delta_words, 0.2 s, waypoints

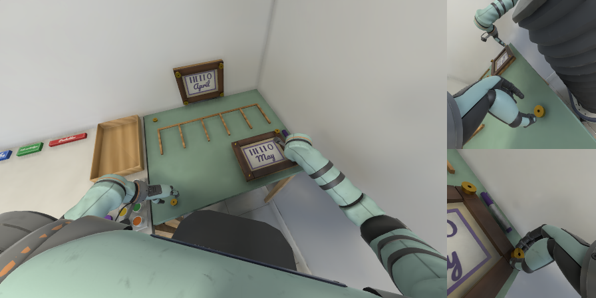R 306 567 314, 1 100 0, 87 -1 49, 19, tips 13 23 104, 18 55 105, 4 55 105. L -204 551 140, 0 100 0, -91 0 -41, 24, tips 12 -14 105, 12 -64 105, 5 -36 62. Base. Head 12 53. Camera 616, -1 84 54, 100 1 0

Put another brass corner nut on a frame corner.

R right 1 near 1 close 15t501509498i500494498m500496499 L right 0 tipaway 0 open 1t500500500m500500499 B500500500
